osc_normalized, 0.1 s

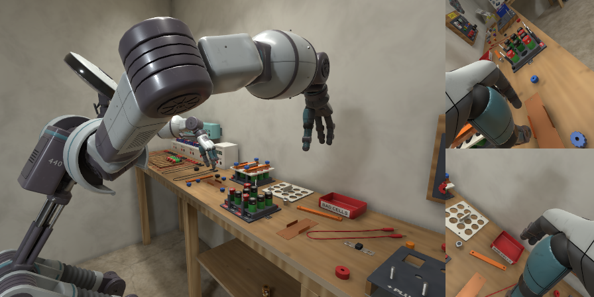R 583 -637 311, 0 0 -100, 100 0 0, 119, tips 21 -14 152, 30 130 154, 6 130 155. L 677 -16 105, 13 -9 -99, 15 99 -7, 21, tips 21 -29 153, 22 -87 155, 9 -54 93. Base. Camera -193 -966 464, 70 69 -20, 70 -72 -3

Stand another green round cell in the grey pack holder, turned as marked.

[0.000, 0.000, 0.000, 0.000, 0.000, 0.000, -1.00, 0.000, 0.000, 0.000, 0.000, 0.000, 0.000, 0.000, 0.000, 0.000, 0.029, 0.170, -0.006, -0.027, -0.096, 0.007, 0.64, 0.000, 0.000, 0.000, 0.000, 0.000, 0.000, 0.000, 0.000, 0.000, 0.000, 0.000, 0.000]
